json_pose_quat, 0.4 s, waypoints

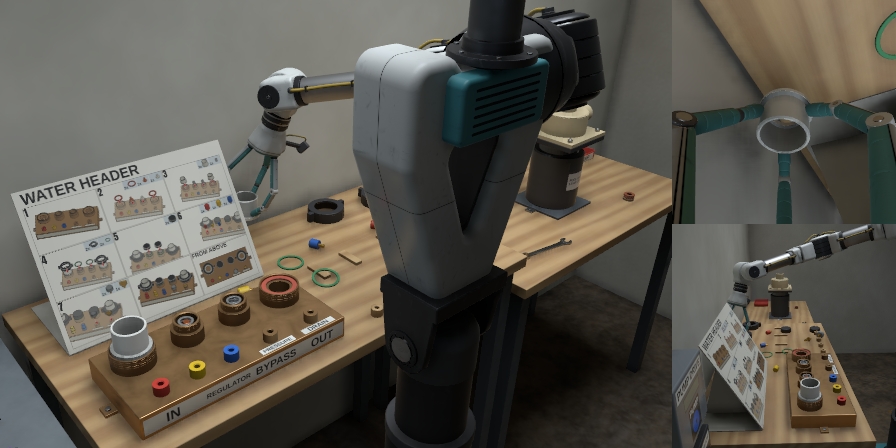R 757 -211 90, 24 26 -94, -57 82 8, 52, tips 0 -32 199, 29 17 199, -28 16 199. Base. Camera -439 560 787, 67 -58 -47, -65 -76 1
{"arm": {"position": [0.757, -0.211, 0.090], "rotation": [0.153, -0.289, 0.941, 0.090], "gripper": 0.052, "thumb": [0.000, -0.032, 0.199], "index": [0.029, 0.017, 0.199], "middle": [-0.028, 0.016, 0.199]}, "base": [0.000, 0.000, 0.000]}

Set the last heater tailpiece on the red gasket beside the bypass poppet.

{"arm": {"position": [0.581, -0.221, 0.123], "rotation": [0.122, -0.479, 0.862, 0.115], "gripper": 0.038, "thumb": [0.000, -0.017, 0.195], "index": [0.009, 0.005, 0.193], "middle": [-0.007, 0.005, 0.194]}}
